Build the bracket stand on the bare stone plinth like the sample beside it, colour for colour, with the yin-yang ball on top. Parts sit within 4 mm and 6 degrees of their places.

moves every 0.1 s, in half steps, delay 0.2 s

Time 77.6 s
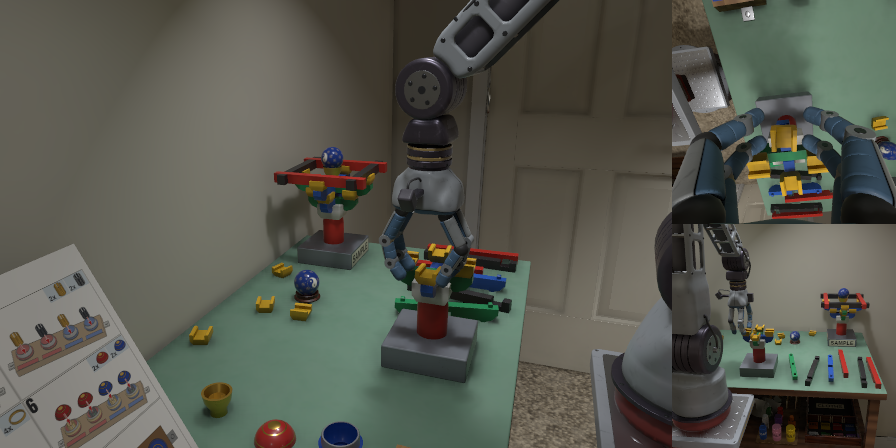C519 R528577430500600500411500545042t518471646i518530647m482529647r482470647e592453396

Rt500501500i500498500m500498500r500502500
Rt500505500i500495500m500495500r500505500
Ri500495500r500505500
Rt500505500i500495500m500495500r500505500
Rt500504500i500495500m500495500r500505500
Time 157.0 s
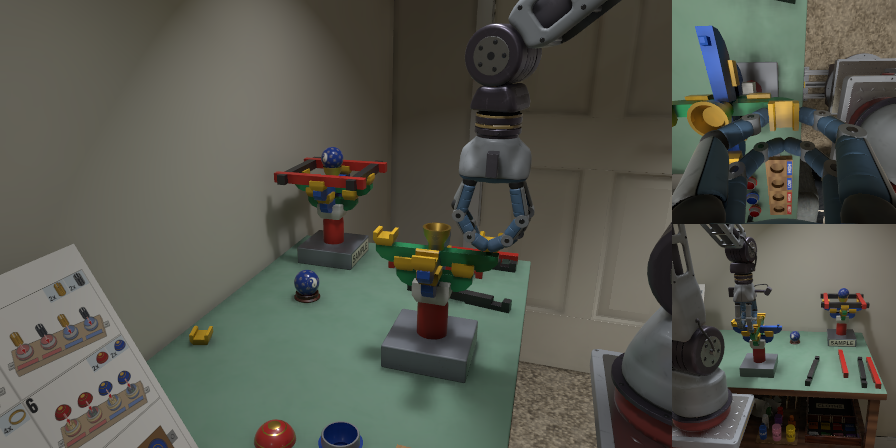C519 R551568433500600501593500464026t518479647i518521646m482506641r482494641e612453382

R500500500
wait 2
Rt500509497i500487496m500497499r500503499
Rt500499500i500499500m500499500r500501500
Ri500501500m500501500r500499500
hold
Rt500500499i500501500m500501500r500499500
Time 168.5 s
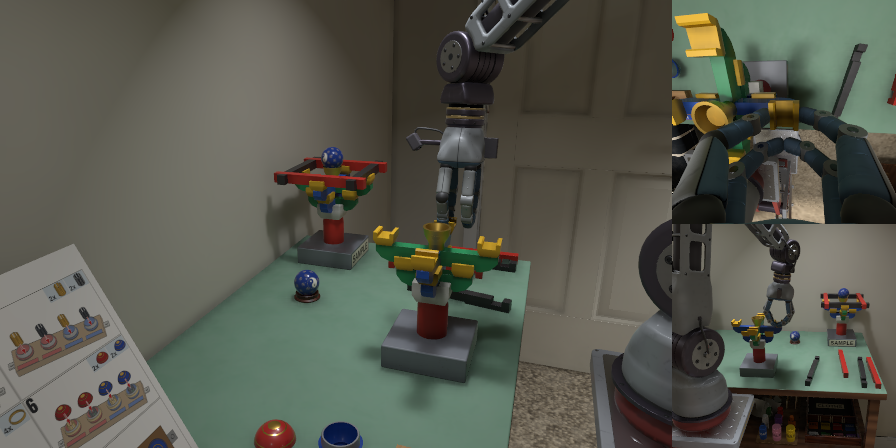C519 R546569460495599488536513592026t518480646i518522646m482506641r482494641e594454403

hold
Rt500508498i500487496m500497499r500503499
Rt500501500i500499500m500499500r500501500
Rt500499500i500501500m500501500r500499500
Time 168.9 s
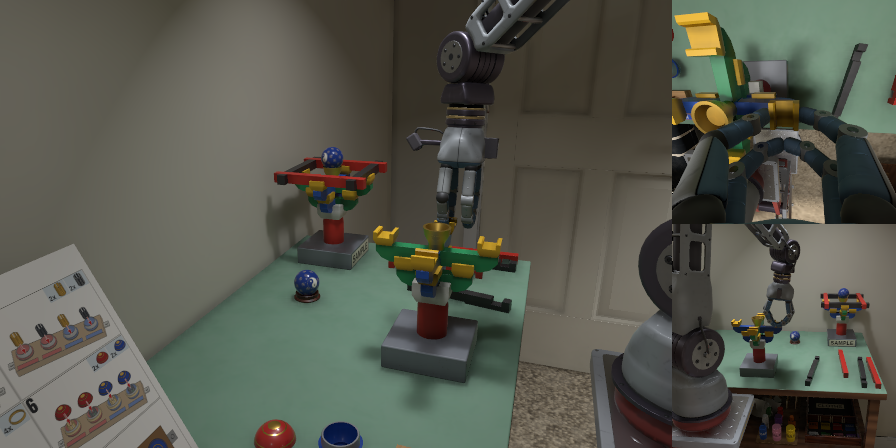C519 R546569460495599488536513592026t518480646i518522646m482506641r482494641e594454403

hold
Rt500499500i500500499m500501500r500499500
Ri500501500m500501500r500499500
Rt500495500i500504500m500505501r500495501
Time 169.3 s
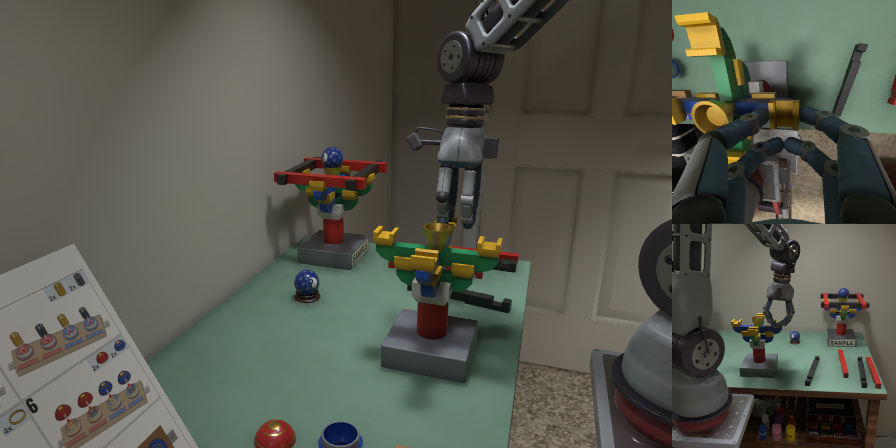C519 R546569460495599488536513592030t518478647i518524647m482507642r482492642e594454403

Rt500490499i500509500m500517503r500484503
Rt500492500i500507500m500519504r500482504
Rt500497500i500503500m500516503r500484503
Ri500499500m500510502
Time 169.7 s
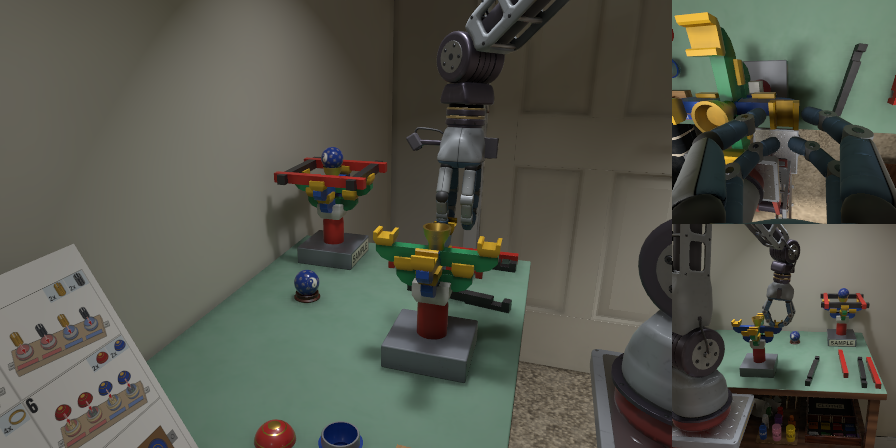C519 R546569460495599488536513592042t518471646i518529647m482516644r482484644e594454403

Rr500495501
Rm500503501
hold
hold
R500482500r500499500
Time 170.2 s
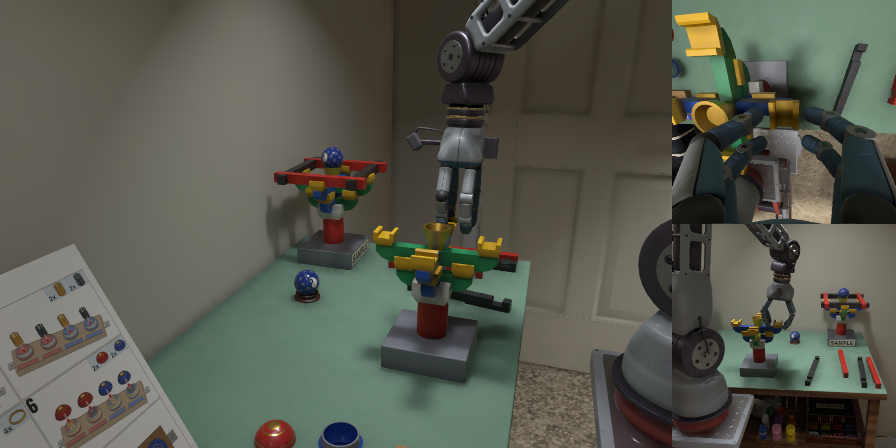C519 R546569460495599488536513592044t518470647i518530647m482529647r482471646e594454403

R500462502
R500440518502502498500
R500438540502506498500t500502500i500498500m500498500r500501500
R498472570504508496500t500505500i500495500m500496500r500504500
R498520590504508496500t500504499i500493499m500493499r500506499
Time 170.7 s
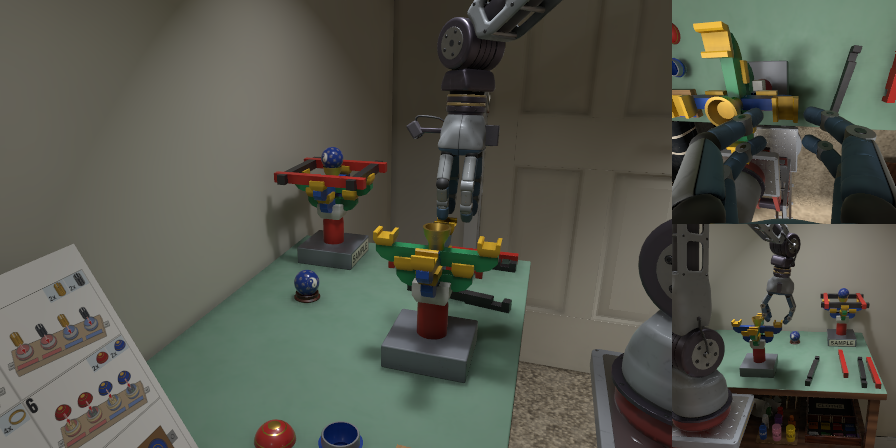C519 R546562461495599489536512592044t518470647i518530647m482530647r482470646e596454401

R498562594504508496500t500501500i500499500m500499500r500501500
R499578586506508497500t500501500i500499500m500499500r500500501
R500590574506508497500t500506499i500492498m500493498r500507499
R499596566506508497500t500501500i500499500m500500501r500501500
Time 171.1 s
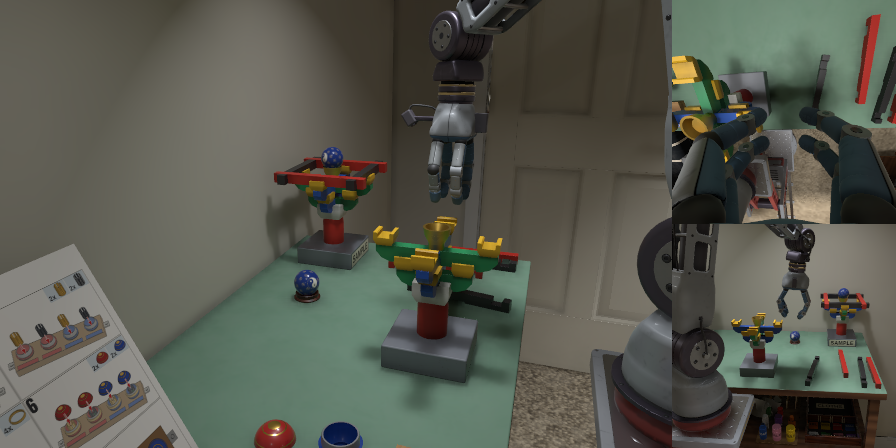C519 R546563477497600492542509590035t518474646i518525646m482525646r482474646e590456411

R500602558506508499500i500501500m500501500
R499606550508508499500
R500606538508508499500m500502500
R499604526506508497500
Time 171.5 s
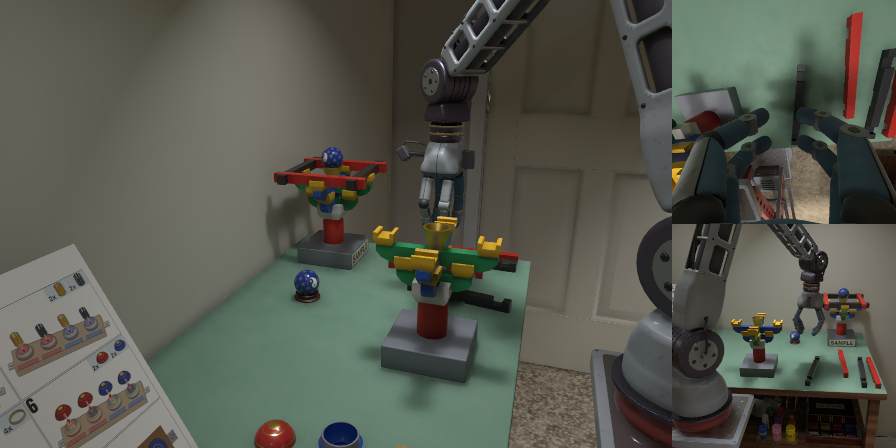C519 R546582491498600495547505588031t518476646i518523646m482524646r482476646e582462429

R500584514504506498500
R499560506504504498500
R500530502
hold
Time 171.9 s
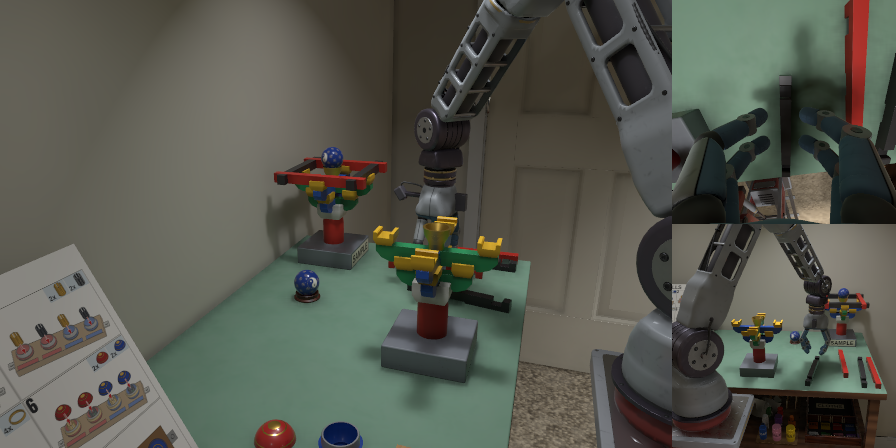C519 R546602498500600499551501586034t518475646i518525646m482525646r482475646e576470442

hold
hold
R500516500t500501500i500499500m500499500r500501500
R502532500m500498500
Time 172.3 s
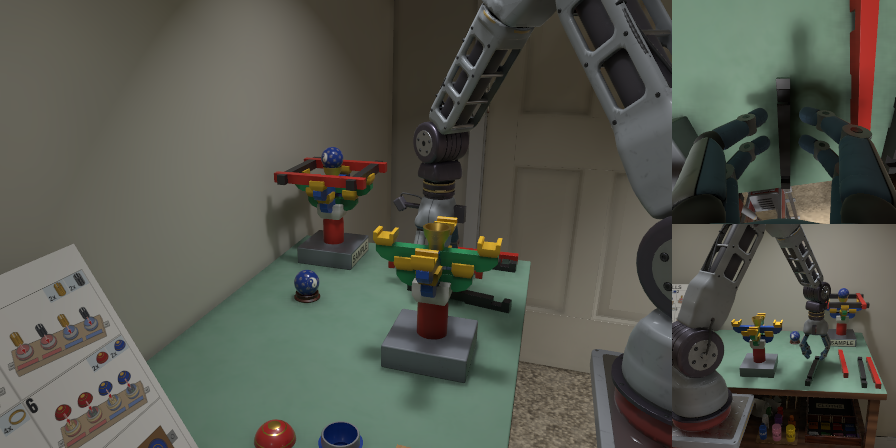C519 R546606498500600500552500585034t518475646i518525646m482525646r482475646e574472444

R502542498t500506499i500491498m500491498r500509498
R500536500t500502500i500498500m500498500r500502500
R500524500t500504499i500494499m500494499r500505499
Rt500499501i500502501m500502501r500498501
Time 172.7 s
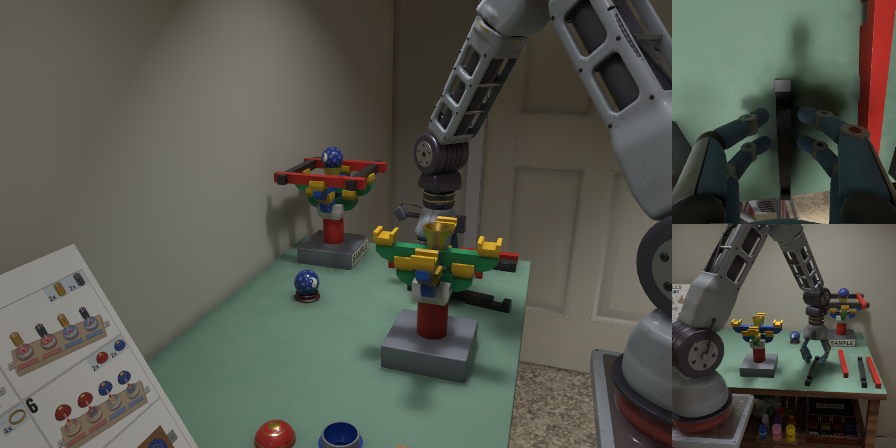C519 R546612498500600500552500585027t518478646i518521646m482521646r482479645e573474447

Rm500502501r500498501
Rt500499501i500501501m500501501r500499501
Rt500504500i500496500m500496500r500504500
Rt500505500i500496500m500495500r500504500
Rt500505500i500495500m500495500r500504500
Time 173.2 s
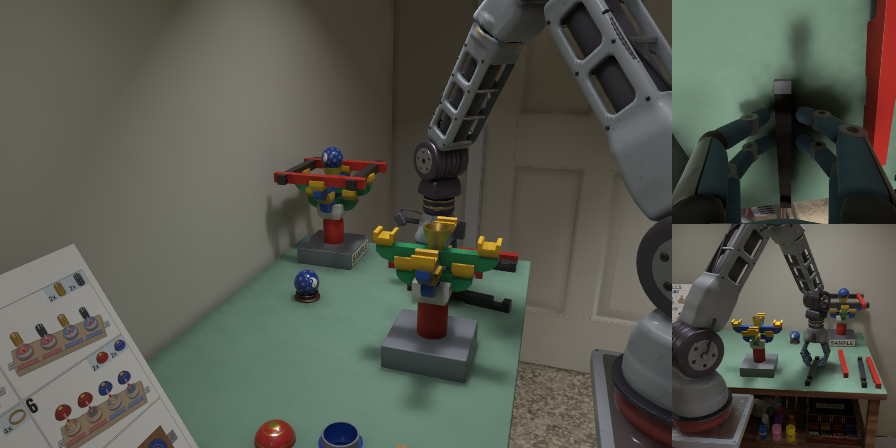C519 R546614498500600500552500585027t518478647i518521646m482521647r482478646e572476448

Rt500505500i500496500m500496500r500504500
Rt500505500i500496500m500495500r500504500
Rt500505500i500496500m500495500r500504500
Rt500501500i500499500m500499500r500501500
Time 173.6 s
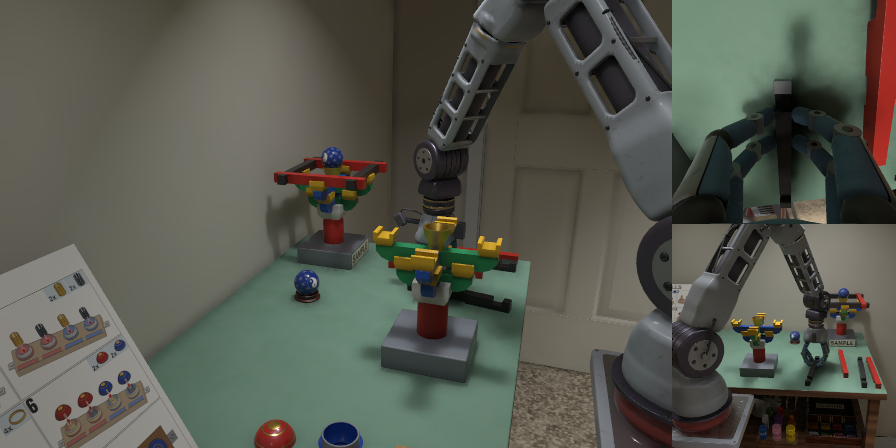C519 R546614498500600500552500585016t518484647i518516646m482516647r482483646e572476448

Rt500506497i500490496m500491496r500509496
Rt500512494i500481492m500482492r500518492
Rt500516492i500476488m500477488r500523489
Ri500478489m500478489
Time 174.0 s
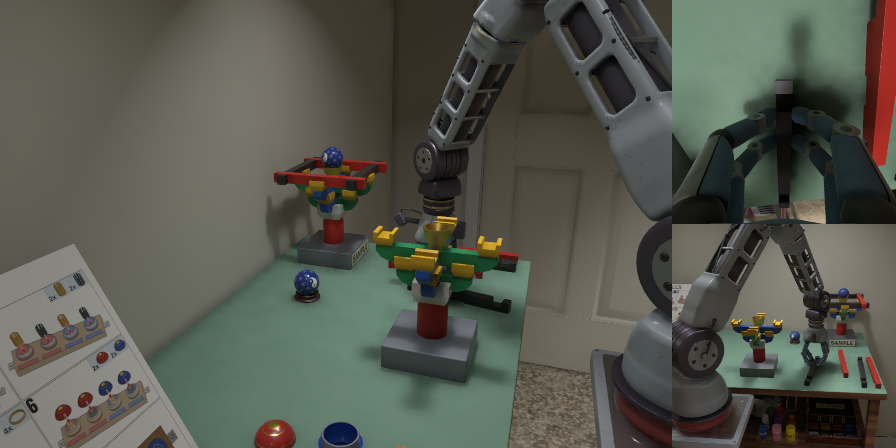C519 R546614498500600500552500585015t518485647i518516647m482515647r482484647e572476448

Ri500478490r500521491
Rm500479490
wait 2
R500480500
R500456500500498500500
R500430498500486500500
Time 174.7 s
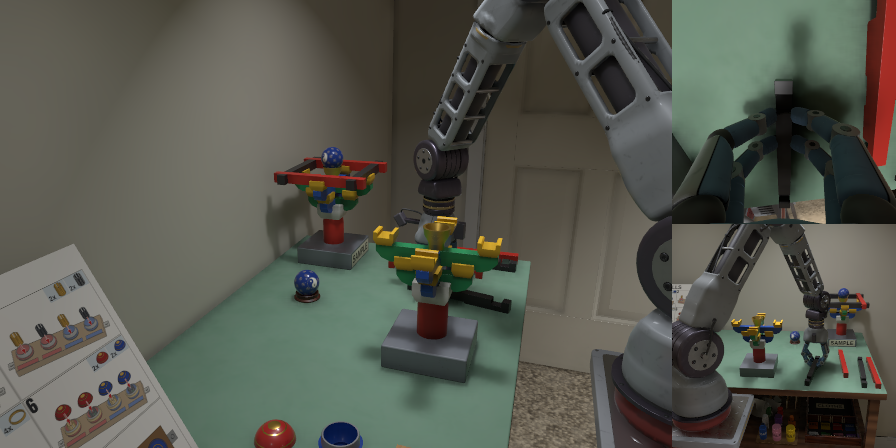C519 R546614498500600500552500585012t518486646i518514646m482514646r482485646e572476448

R500422496500472500500
R501414494500464500500
R499412490500460500500
R500410484500458500500
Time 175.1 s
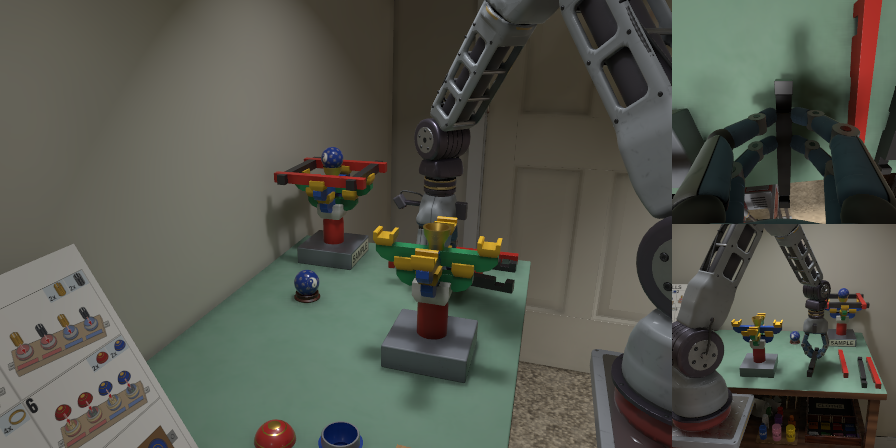C519 R546602498500600500544500590012t518486646i518514646m482514646r482485646e576470441

R500412478500458500500
R501416472500460500500
R502418466500460498500
R503422458498458498500
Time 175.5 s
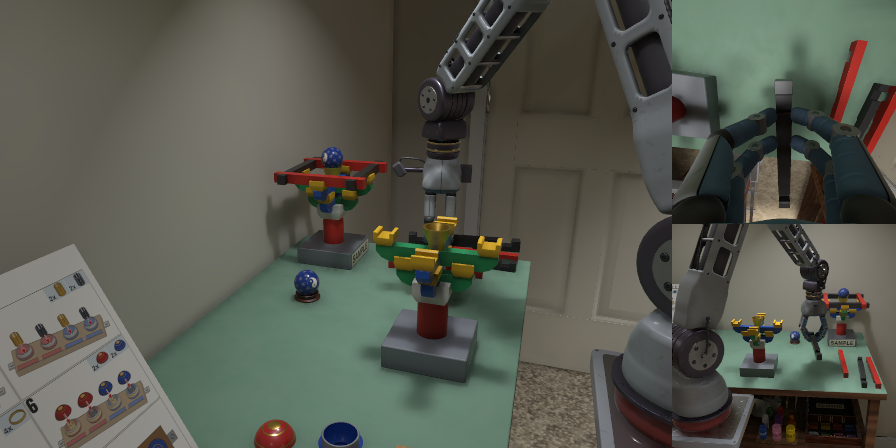C519 R546587495500600501521499598012t518486646i518514646m482514646r482485646e581463430

R503426452498458500500
R502432444498458500500
R503436438500460500500
R501444432500460500500
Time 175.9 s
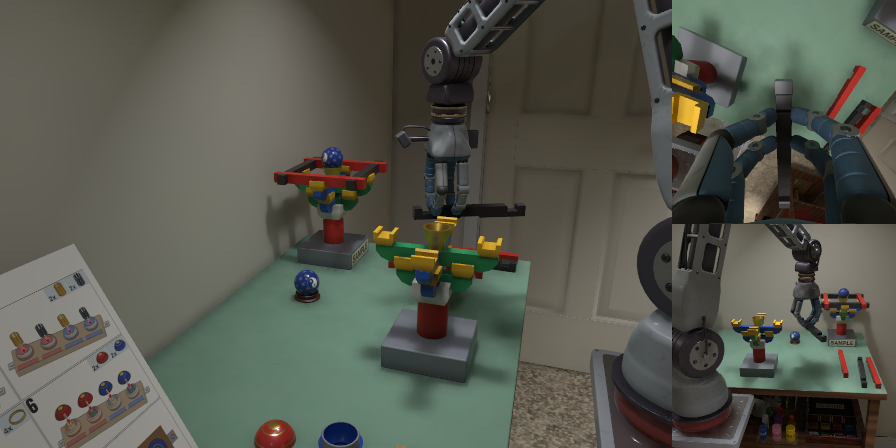C519 R546569487500600501488499599012t518486646i518514646m482514646r482485646e587457417

R504450426500460500500
R503460420500458498500
R505468416498458498500
R503476414498458500500
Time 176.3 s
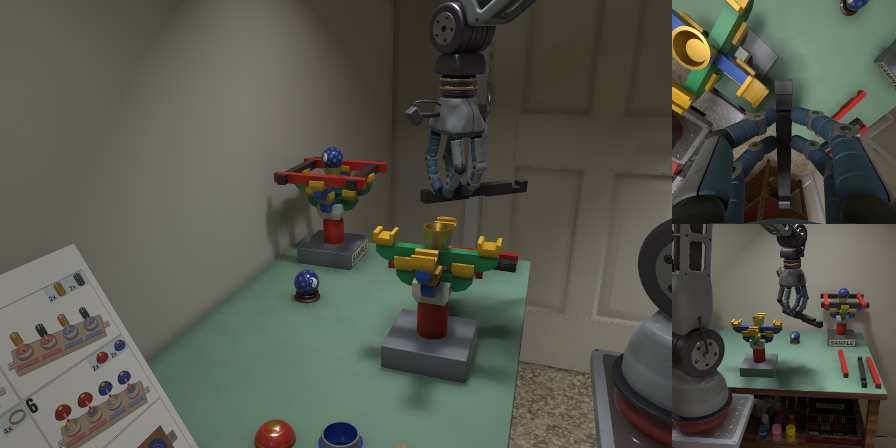C519 R547557473499600501461499592012t518486646i518514646m482514646r482485646e595454402

R503482414498460500500
R504492412500460500500
R504500412500460500500
R504506410498458500500
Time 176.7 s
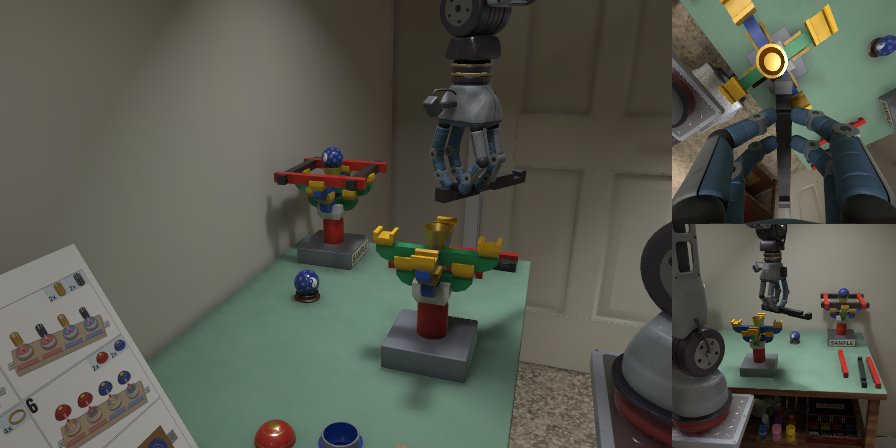C519 R548552456500600501436499577012t518486646i518514646m482514646r482485646e604453389

R504514412498458498500
R505524416498460498500
R504532424500462500500
R502534448498470500500
